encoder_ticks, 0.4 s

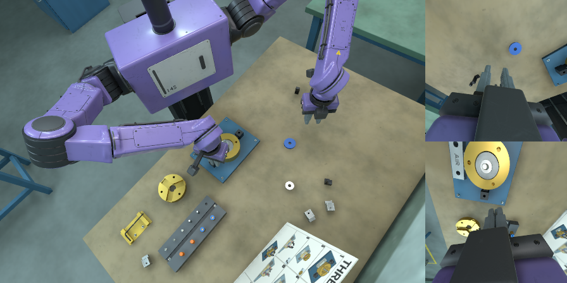R joints 124 22 59 120 -49 -72 -29, 372 -38 124, 1 0 -100, 73 68 0, 6. L joints 162 50 7 126 -46 -68 30, 400 311 134, 0 1 -100, -45 -89 -1, 25. Torso joints 785. Base. Camera 678 -68 898, -44 6 -90, 43 89 -15
3457,2300,2714,3412,1492,1224,1712,6,3890,2613,2129,3485,1526,1275,2385,25,785,0,0,2048

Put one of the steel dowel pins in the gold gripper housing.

3413,2216,2739,3416,1444,1263,1706,0,3890,2612,2130,3485,1528,1274,2385,25,785,0,0,2048
